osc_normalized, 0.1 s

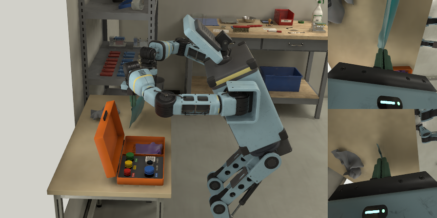R 521 -194 146, 4 13 -99, -97 22 -1, 2. L 572 18 146, -2 -13 -99, -97 23 -1, 2. Base. Camera 379 2057 1052, 1 -91 -41, -100 -3 3

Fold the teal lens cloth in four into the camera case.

[-0.014, 0.034, 0.003, -0.007, -0.007, -0.094, 1.00, 0.062, 0.008, 0.006, -0.007, -0.010, -0.090, 1.00, 0.000, 0.000, 0.000]
